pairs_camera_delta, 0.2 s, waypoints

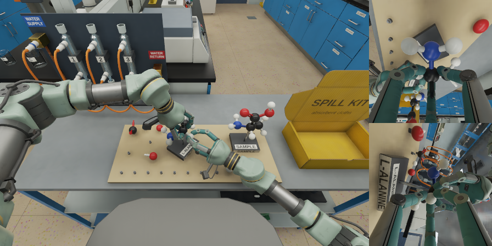R 26 53 647, -81 -45 36, 13 -75 -65, 16, tips 0 -15 145, 15 6 144, -14 8 145. L -7 25 647, 34 50 80, -76 -35 55, 28, tips 0 23 145, 18 -9 144, -20 -9 145. Base. Head 0 48. Camera 1387, 0 -67 -75

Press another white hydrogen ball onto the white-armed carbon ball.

R: position x=-3 y=-2 z=-1 rotation rx=+0.4 ry=-0.3 rz=+0.2 grip=+1 thumb thumb_x=+0 thumb_y=+26 thumb_z=-16 index index_x=-32 index_y=-16 index_z=-24 middle middle_x=+31 middle_y=-18 middle_z=-24 | L: position x=+3 y=+3 z=-1 rotation rx=-0.7 ry=+0.8 rz=+0.3 grip=-15 thumb thumb_x=+0 thumb_y=-32 thumb_z=-19 index index_x=-38 index_y=+18 index_z=-31 middle middle_x=+40 middle_y=+19 middle_z=-33 | base forward=+0 left=+0 turn_left=+0.0
